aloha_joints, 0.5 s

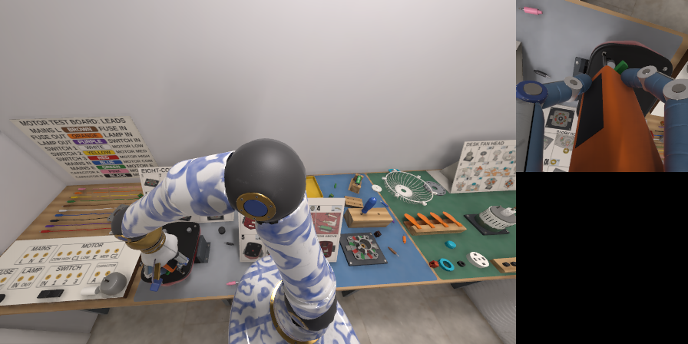R joints -36 16 26 116 -9 49 4, 263 340 1031, 2 3 -100, 45 89 3, 38, tips 0 -21 145, 27 15 145, -26 13 145. Torso joints 585. Base. Head -15 45. Camera 17 128 1612, 68 -18 -71, -26 -97 0
[-0.629, 0.278, 0.461, 2.020, -0.164, 0.849, 0.076, 0.26, 0.000, -0.021, 0.145, 0.027, 0.015, 0.145, -0.026, 0.013, 0.145, 0.585, 0.000, 0.000, 0.000, -0.263, 0.787]

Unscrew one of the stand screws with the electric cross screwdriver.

[-0.633, 0.299, 0.456, 2.023, -0.176, 0.839, 0.083, 0.16, 0.000, -0.006, 0.138, 0.003, 0.002, 0.135, -0.004, 0.002, 0.135, 0.584, 0.000, 0.000, 0.000, -0.260, 0.786]
